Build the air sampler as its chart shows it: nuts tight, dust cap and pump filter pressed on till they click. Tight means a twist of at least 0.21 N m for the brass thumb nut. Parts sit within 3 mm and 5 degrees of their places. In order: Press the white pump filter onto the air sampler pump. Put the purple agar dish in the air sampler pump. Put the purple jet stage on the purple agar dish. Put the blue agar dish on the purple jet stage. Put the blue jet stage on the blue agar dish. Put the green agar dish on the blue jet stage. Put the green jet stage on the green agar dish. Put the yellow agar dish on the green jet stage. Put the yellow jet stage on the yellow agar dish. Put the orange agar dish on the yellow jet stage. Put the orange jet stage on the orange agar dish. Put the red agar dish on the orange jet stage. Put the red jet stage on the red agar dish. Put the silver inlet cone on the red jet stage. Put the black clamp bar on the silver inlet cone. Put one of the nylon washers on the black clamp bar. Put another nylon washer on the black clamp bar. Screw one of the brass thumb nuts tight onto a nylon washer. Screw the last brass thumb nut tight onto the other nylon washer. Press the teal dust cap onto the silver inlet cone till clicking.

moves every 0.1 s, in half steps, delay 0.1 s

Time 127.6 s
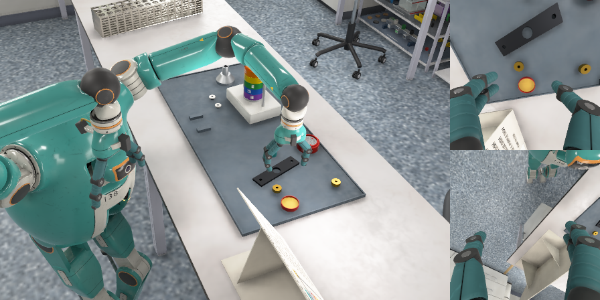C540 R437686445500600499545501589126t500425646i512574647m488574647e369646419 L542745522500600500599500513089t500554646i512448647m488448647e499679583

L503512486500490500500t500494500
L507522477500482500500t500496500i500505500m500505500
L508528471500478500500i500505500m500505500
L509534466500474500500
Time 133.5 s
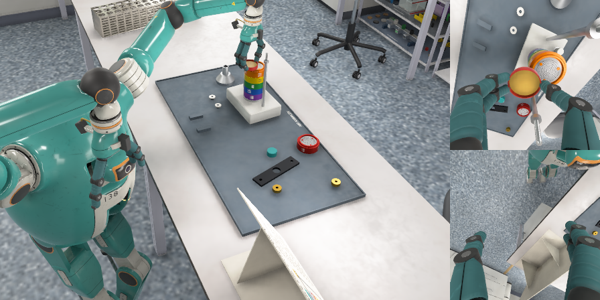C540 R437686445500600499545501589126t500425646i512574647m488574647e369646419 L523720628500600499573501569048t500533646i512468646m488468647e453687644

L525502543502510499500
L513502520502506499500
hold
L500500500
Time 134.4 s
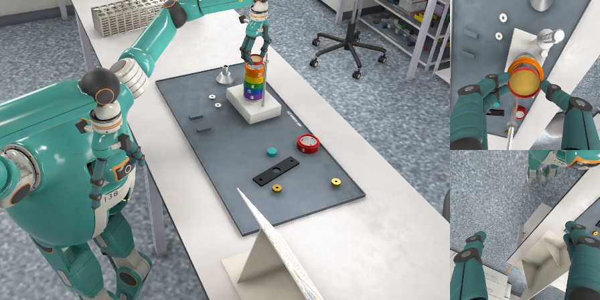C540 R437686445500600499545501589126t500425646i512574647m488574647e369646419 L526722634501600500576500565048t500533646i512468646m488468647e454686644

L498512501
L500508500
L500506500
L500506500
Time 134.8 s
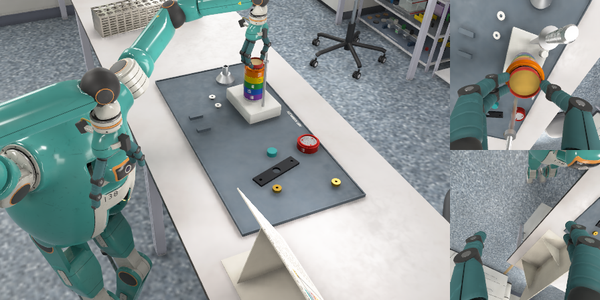C540 R437686445500600499545501589126t500425646i512574647m488574647e369646419 L526724635502600500576499565048t500533646i512468646m488468647e453686644

L500504500
L500502500
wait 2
Lt500496500i500502500m500503500
L500500500500502500500t500501500i500501500m500501500
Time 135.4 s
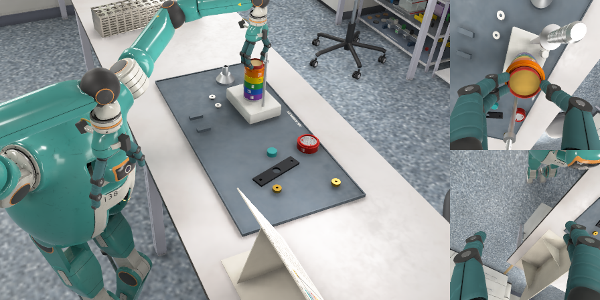C540 R437686445500600499545501589126t500425646i512574647m488574647e369646419 L526725635502600500576499565048t500533646i512468646m488468647e453686644

L500498500t500502500i500498500m500498500
L500494500500498500500t500503500i500497500m500497500
L500484500t500503500i500496500m500496500
L500474496500498500500t500507500i500492500m500492500
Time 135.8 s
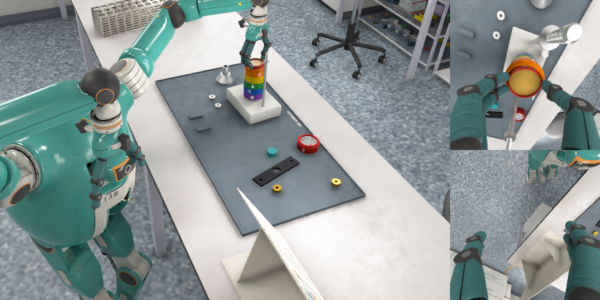C540 R437686445500600499545501589126t500425646i512574647m488574647e369646419 L526724635502600500576499565054t500536646i512466647m488465647e453686644

L493472478500490500500t500515500i500485500m500485500
L486474459500480500500t500518500i500481500m500482500
L477482437500474500500e501506502
L471492419498468501500
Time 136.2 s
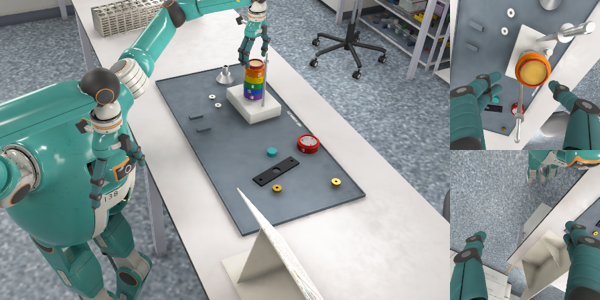C540 R437686445500600499545501589126t500425646i512574647m488574647e369646419 L523718626502600500567499574088t500553646i512448647m488448647e454686644

L472506414498466501500
L477518418499468503500i500499500
L486530421499470503500
L497542427498474501500
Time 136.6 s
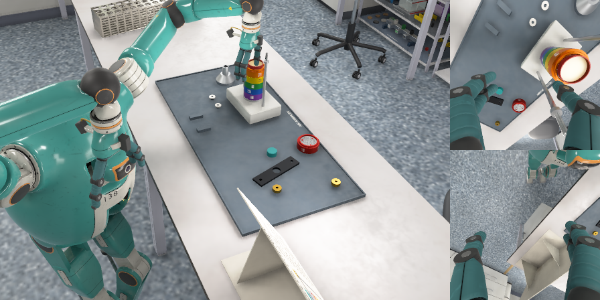C540 R437686445500600499545501589126t500425646i512574647m488574647e369646419 L518722608501600500547499588093t500555646i512445647m488446647e455685643

L518548434498480501500
L539548442498488501500
L558548450500492500500
L570548457
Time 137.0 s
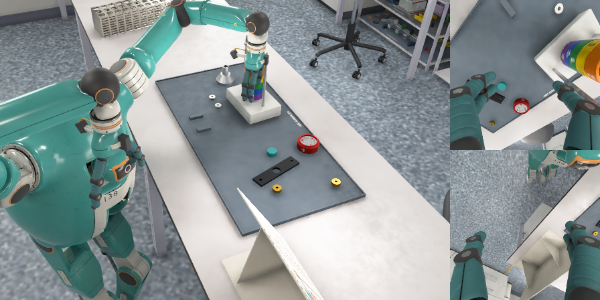C540 R437686445500600499545501589126t500425646i512574647m488574647e369646420 L526732595500600500537500593093t500556646i512445647m488446647e464682637

L575550462500496500500
L579550465497496499500
L581550468499496498500e563494439
L581548468499494498500e564494432
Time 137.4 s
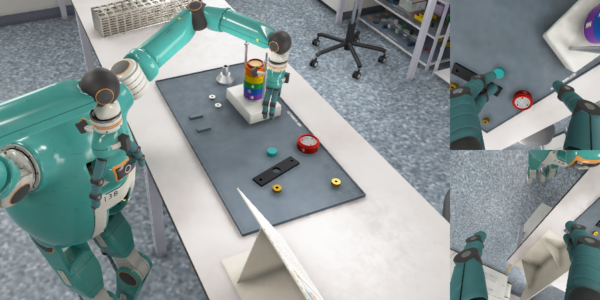C540 R437686445500600499545501589126t500425646i512574647m488574647e369646419 L543743587500600500533500594093t500556646i512445647m488446647e478680625

L583546467499494498500e563506427
L582546470500492500500
L581546471502492499500
L575540472501492497500
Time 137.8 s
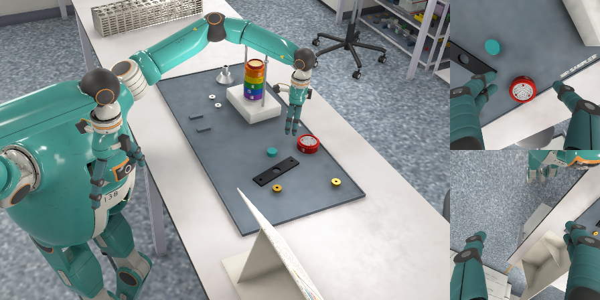C540 R438686445500600499545501589126t500425646i512574647m488574647e369646419 L561753580499600500528500596093t500556646i512445647m488446647e493683608

L556532479
L536522487499496498500
L517510494
hold
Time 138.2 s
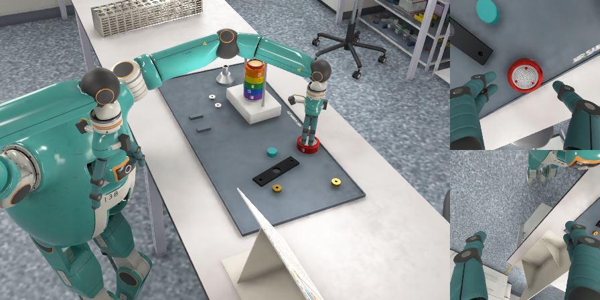C540 R438686445500600499545501589126t500425646i512574647m488574647e369646419 L570759576500600500525500597093t500556646i512445647m488446647e499689598

hold
hold
L502516499502500499500
L503534501
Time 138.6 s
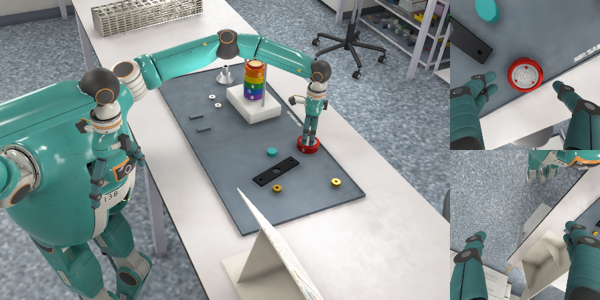C540 R437686445500600499545501589126t500425646i512574647m488574647e369646419 L570760576501600500525500597093t500556646i512445647m488446647e499689598

L503544501502502499500
L501542502
L500532500
L499522498
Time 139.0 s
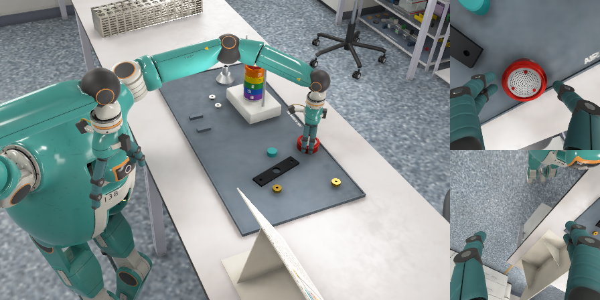C540 R438686445500600499545501589126t500425646i512574647m488574647e369646419 L570769576501600501526499597093t500556646i512445647m488446647e500693597

L501512497
L500504500
hold
hold
Lt500495500i500504500m500504500
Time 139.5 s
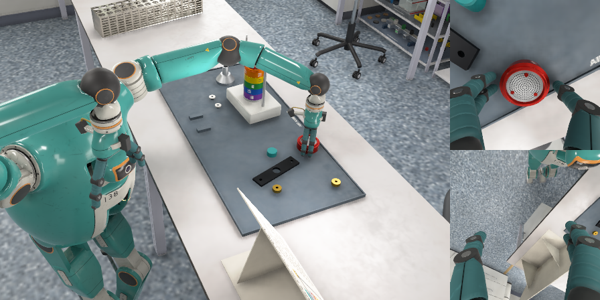C540 R437686445500600499545501589126t500425646i512574647m488574647e369646419 L570770576501600501526499597093t500556646i512445647m488446647e500694597

L498500501t500488500i500512500m500512500
hold
Lt500492500i500512500m500512500
Lt500496500i500505500m500505500
Lt500507500i500501500m500501500
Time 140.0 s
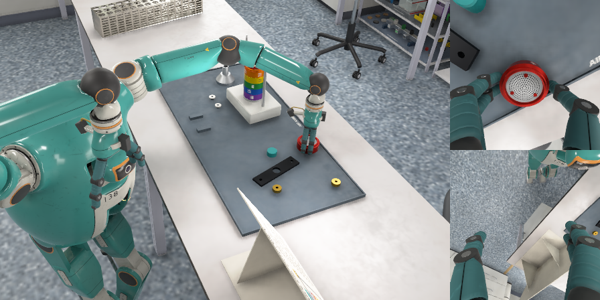C540 R437686445500600499545501589126t500425646i512574647m488574647e369646419 L570770576501600501526499597071t500545646i512457647m488457647e500694597

Lt500501500i500503500m500503500
L500498500t500493499i500508499m500508499
L497484502500502500500t500487499i500512499m500512499
L490466506500504500500
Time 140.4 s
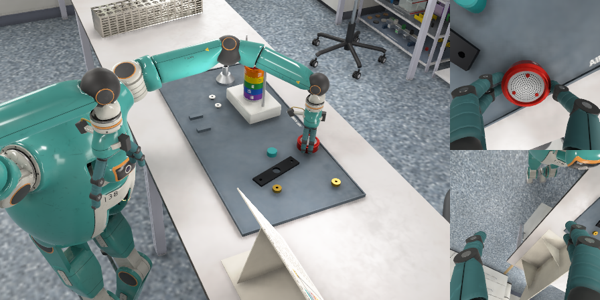C540 R438686445500600499545501589126t500425646i512574647m488574647e369646419 L570769576501600501526499596069t500546646i512459647m488460647e499693598

L471448518500510500500t500484498i500515498m500515498
L451436528500514500500
L437432535498516501500
L429436537498518501500
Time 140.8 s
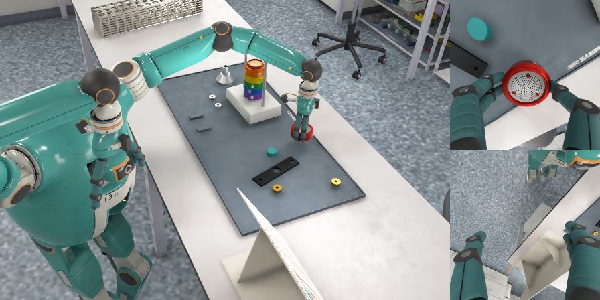C540 R437686445500600499545501589126t500425646i512574647m488574647e369646419 L560756582501600501535499594068t500546645i512460646m488461647e491684611

L425440538501518502500
L422442537501518502500
L420444534500518500500
L416446531498516501500
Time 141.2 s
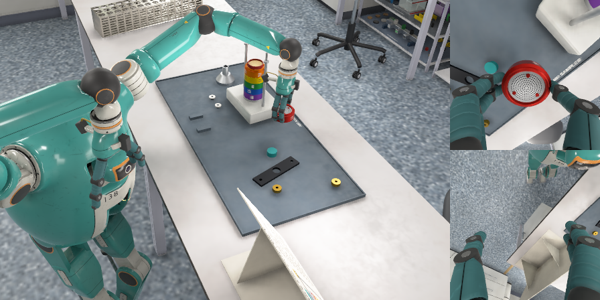C540 R438686445500600500545501589126t500425646i512574647m488574647e369646419 L543743590502600501548499588068t500546645i512460646m488461647e477680627

L413448531499512503500
L415450530501512502500
L419454532501510502500
L423456539499508503500
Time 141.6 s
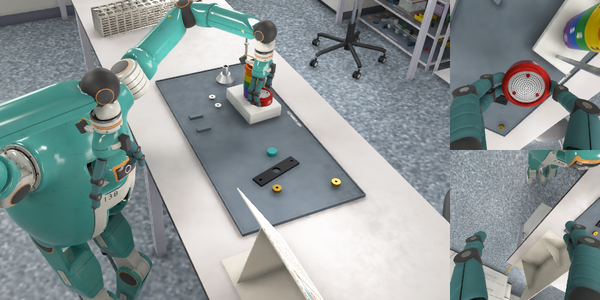C540 R437686445500600500545501589126t500425646i512574647m488574647e369646419 L524733597502600501555499583068t500546645i512460646m488461647e462683639

L434456553499508503500e442528536
L445456567499510503500e446532531
L460458579499514503500
L475458584501516502500e460508515
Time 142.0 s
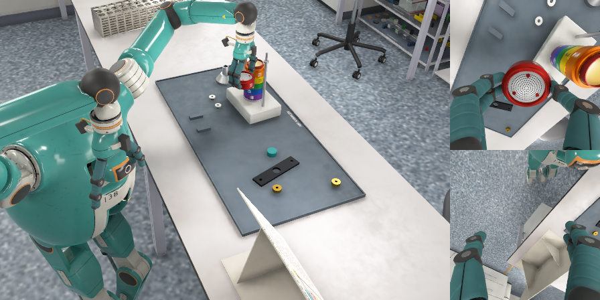C540 R437686445500600499545501589126t500425646i512574647m488574647e369646419 L512723611501600500562499578068t500546645i512460646m488461647e449689646

L499462581501518502500e477488505
L525470574501518502500e500474496
L553484566501516502500e525474487
L567496557500514500500
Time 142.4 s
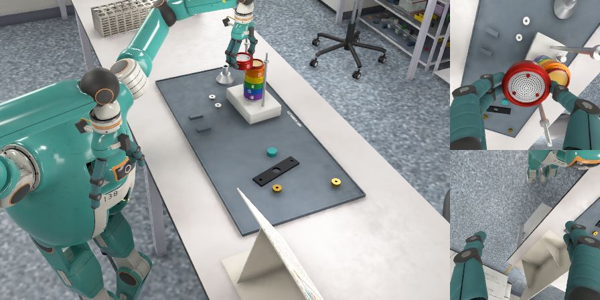C540 R437686445500600499545501589126t500425646i512574647m488574647e369645420 L517717627500600500572500570068t500546645i512460646m488461646e448685646

L557506542500512500500
L539508525
L519504512502502499500
L507500503
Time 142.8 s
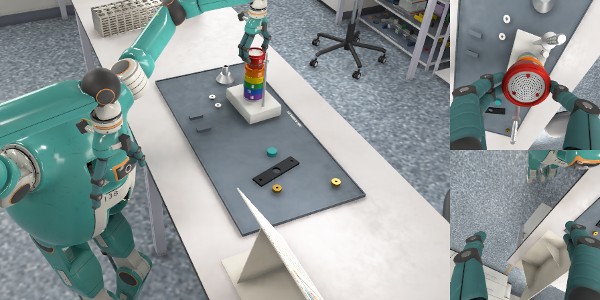C540 R438686445500600499545501589126t500425646i512574647m488574647e369646420 L525718634500600500576501565068t500546645i512460646m488461646e454683643

hold
hold
L500514500501500497500
L499526498501500494500
L499526498
